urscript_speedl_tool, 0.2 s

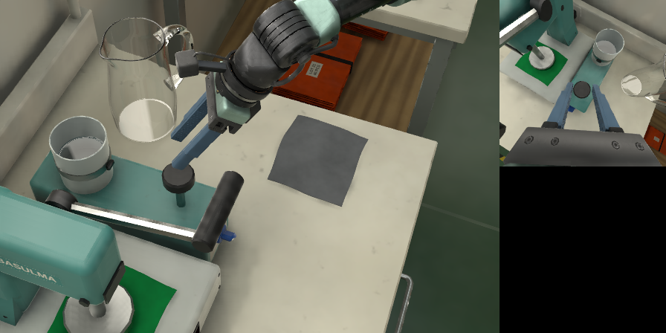R -79 800 612, -55 84 -5, -9 0 100, 38. Camera 1864, 2 81 59, 100 -2 0

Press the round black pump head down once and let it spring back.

speedl(in_tool([0.041, -0.002, -0.146, -0.01, 0.00, -0.01]), a=5)
rq_move(31)
